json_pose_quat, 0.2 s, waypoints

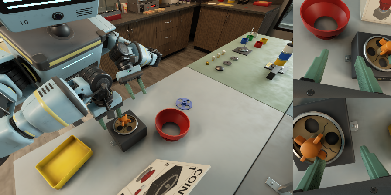R 458 -119 106, 1 1 -100, -26 -96 -1, 62. L 480 41 141, 69 -30 -66, -41 -91 -1, 47. Base. Camera 767 -310 550, -41 59 -69, 84 54 -3
{"right": {"position": [0.458, -0.119, 0.106], "rotation": [0.004, -0.991, 0.134, -0.003], "gripper": 0.062}, "left": {"position": [0.480, 0.041, 0.141], "rotation": [0.082, 0.892, -0.192, 0.402], "gripper": 0.047}, "base": [0.000, 0.000, 0.000]}

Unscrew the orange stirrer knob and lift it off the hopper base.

{"right": {"position": [0.497, -0.142, 0.106], "rotation": [0.002, -0.991, 0.137, 0.000]}, "left": {"position": [0.481, 0.042, 0.141], "rotation": [0.085, 0.889, -0.194, 0.406]}, "base": [0.000, -0.001, 0.000]}
